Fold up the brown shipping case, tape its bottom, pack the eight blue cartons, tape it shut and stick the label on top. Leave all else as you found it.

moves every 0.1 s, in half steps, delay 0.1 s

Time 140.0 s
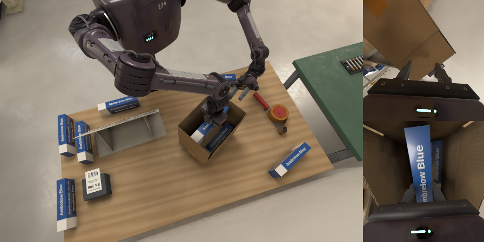C567 R529708333499600500573500432043e467597323 L562706366439510421551429451060e565650476

R487590510510500510500e521596509
R484582510514500514500e523594519
R484574510516500515500e528590533
R483568512515500517500e526590547
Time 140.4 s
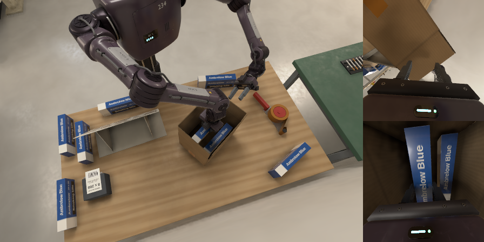C567 R527729335492599507573511432043e471615325 L562705366439510421551429451060e565650476

R484552513511500512500e523574544
R488538511507500508500e517554542
R488530508505500504500e514544534
R488526508503500503513e510534529
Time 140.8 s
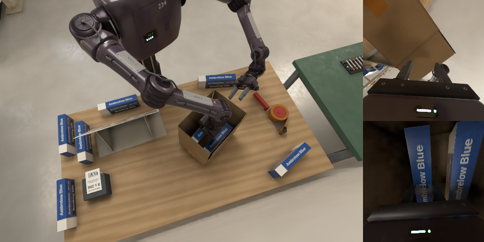C567 R525742337482597516571524434043e475631334 L562706366439510421551429451060e565650475

R490514502502500501500
hold
hold
hold
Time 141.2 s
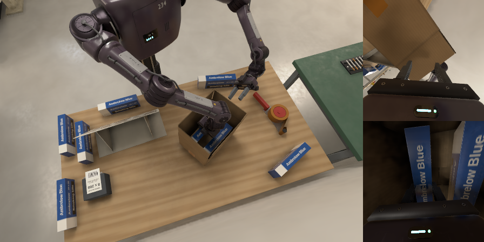C567 R524745338481597518571526434046e476635337 L562706366439510421551429451060e565650475

hold
hold
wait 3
R493498499
hold
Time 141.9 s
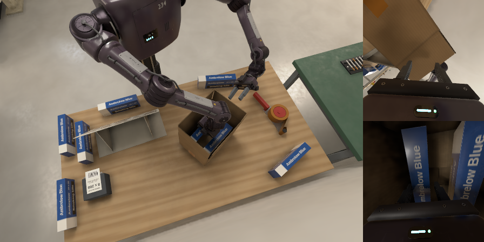C567 R524745338481597518571526434056e476635337 L562706366439510421551429451060e565650475

hold
hold
R497474500498500499500
R501450496495500496500
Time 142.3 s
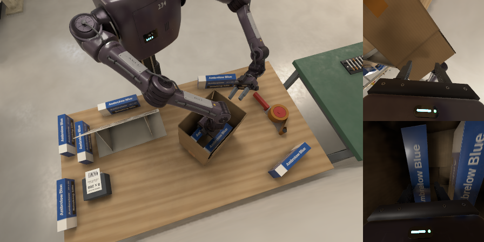C567 R524745338481597518571526434056e475635336 L562706366439510421551429451060e565650475

R507430488489500488500
R510416485484500482500
R513402484481500479500
R514394486481500479500
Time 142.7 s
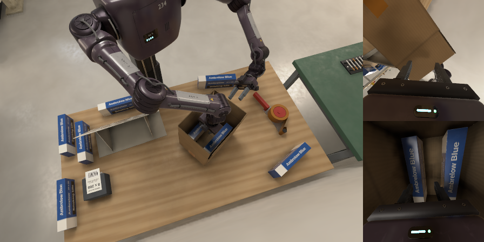C567 R526729335491599508573512432056e469624325 L562706366439510421551429451060e565650475

R512386489488500486500
R509380492
R508382493498500499500e497428503
R505390494e501422511
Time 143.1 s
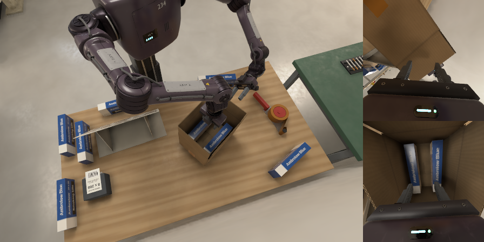C567 R530703333500600500573500432056e462608318 L562706366439510421551429451060e565650475

R502414494e502434514
R498442496e503450515
R496470499e506472512
R497490500
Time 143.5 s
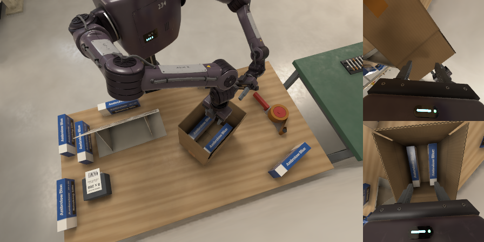C567 R530687331500600500573500432056e461593320 L562706366439510421551429451060e565650475

hold
hold
hold
hold
B497496505
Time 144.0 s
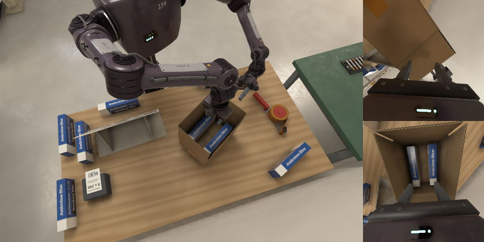C567 R531687331500600500573500432056e461592320 L562706366439510421551429451060e565650475

B490486518
B482474534
B478467542
B479468540
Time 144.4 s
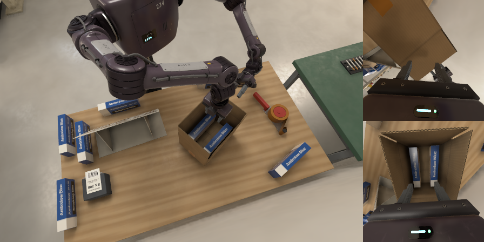C567 R530687335499600500577501436056e459592320 L560706371443510418554430454060e555650481

B485478528
B494491512
hold
hold
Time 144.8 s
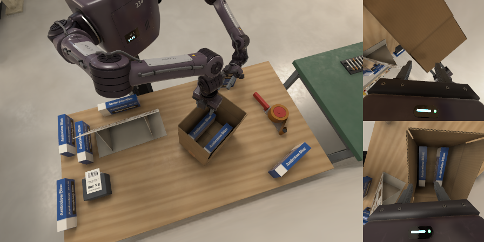C567 R521686341501600500582499443056e457592321 L548704380451511413557429459060e538650488

hold
hold
hold
hold
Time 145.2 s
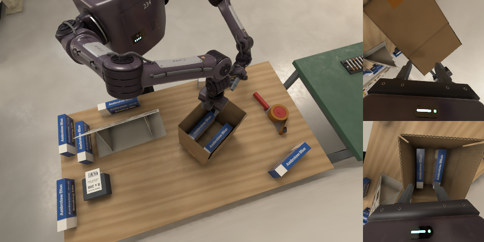C567 R526687341499600500582501443056e458592320 L553706380451510414558430459060e539650489

hold
hold
hold
L507502511498504483510
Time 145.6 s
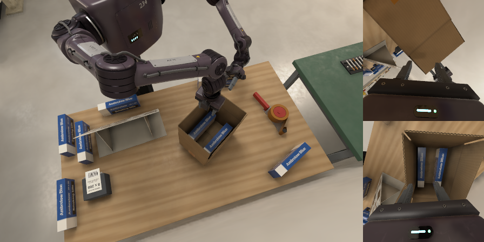C567 R524686341500600500582500443056e457592320 L551705380451510414558429459060e539650488

L514502521496510461500
L525504530493516438500
L537508537492522421500
L547512543491528413500
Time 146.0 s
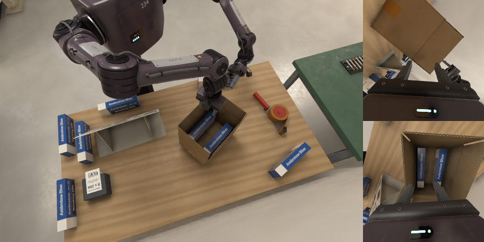C567 R525687341500600500582500443056e457592320 L555707384449521417533415458061e542644489

L555514547490534410500
L555512550490540410500
L552510550492546411500
L545510549494554415500
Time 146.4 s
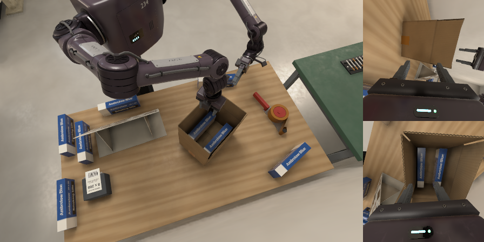C567 R525687341500600500582500443056e457592320 L568710394453548426463413466070e547632489

L537510550497560418500
R496498499 L518510548499564422500
L496510546501568429500
L473510543504574434500
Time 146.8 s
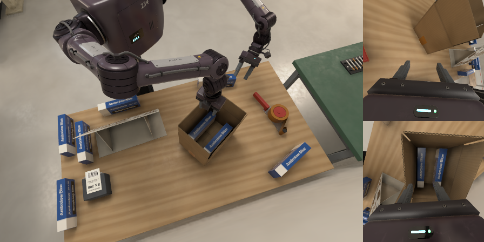C567 R525687341500600500582500443056e457592320 L576713405463573443412453498070e549624489

L455508543507578437500
L445508543510582443500
L442506543513584449500
L442506543515586456500
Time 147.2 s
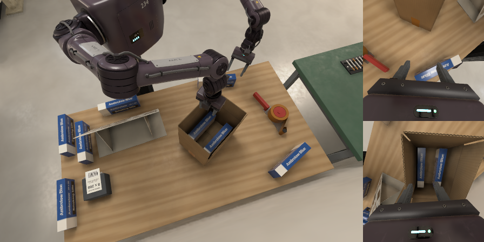C567 R525686341500600500582500443056e457592320 L568715414475591466415496552070e547620494

L443506542519588461500
L447506537519582467500
L452504534520572472500
L464502525516554480500e510500485
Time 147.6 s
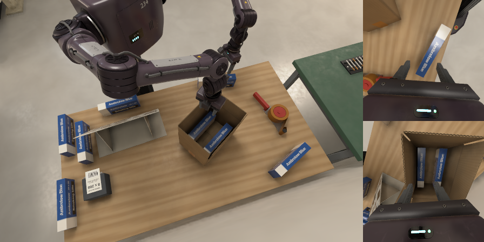C567 R525687341500600500582500443056e457592320 L557717423490599490464506593070e546618496

L476500517510536488500
L488498508505518494500
hold
hold
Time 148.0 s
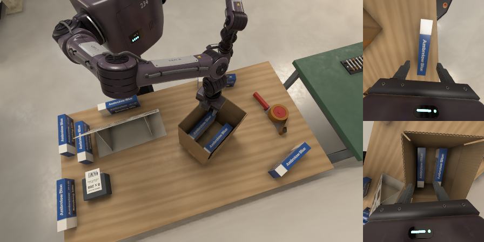C567 R525687341500600500582500443056e457592320 L552717427500600500494500600070e546618495

L497498500500500500500
L496498499
hold
hold
hold
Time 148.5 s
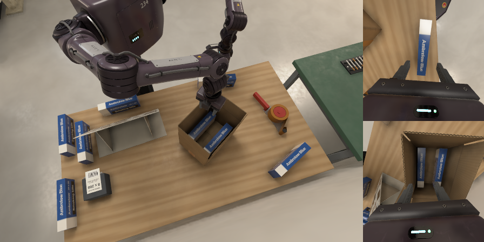C567 R525687341500600500582500443056e457592320 L551717427500600500494500600070e546618495

L496500499
hold
L496498499
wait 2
L497528500
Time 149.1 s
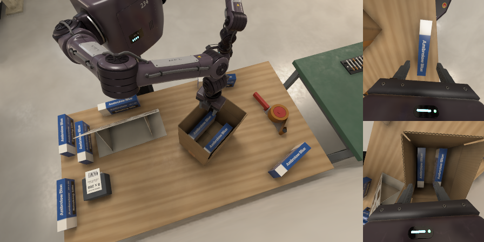C567 R525687341500600500582500443056e457592320 L551717427500600500494500600070e547618495

L497558500
L497580500
L498586499500500497500
L497580500
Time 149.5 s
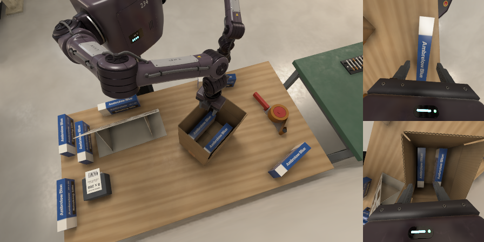C567 R525687341500600500582500443056e457592320 L551731427500600500494500600070e548622491

L496568502
L494556501
L497544500
L497524500
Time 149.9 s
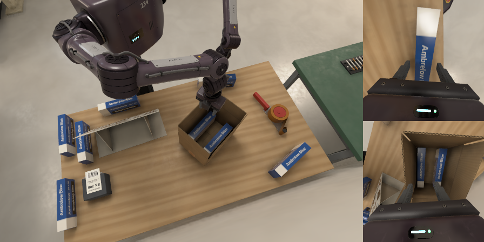C567 R525687341500600500582500443056e457592320 L551746427500600500494500600070e550629486

L497506500
hold
L497498500500500500460
hold
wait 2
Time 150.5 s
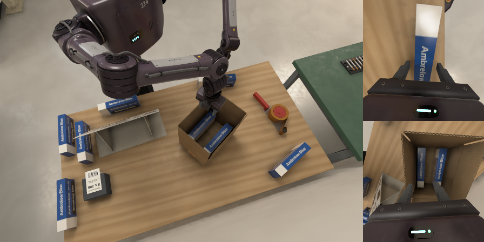C567 R525687341500600500582500443056e457592320 L551748427500600500494500600070e550630485

hold
hold
hold
hold
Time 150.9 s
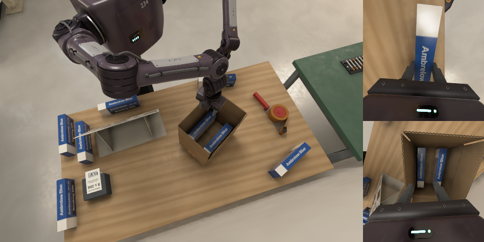C567 R525687341500600500582500443056e457592320 L551748427500600500494500600043e550630485

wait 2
R479488478495500496500 L497468500e503484503
R458478453488500493500 L497434497
R438466430482500491500 L496406489500508500500
R424460416478500490500 L489392481500516500500
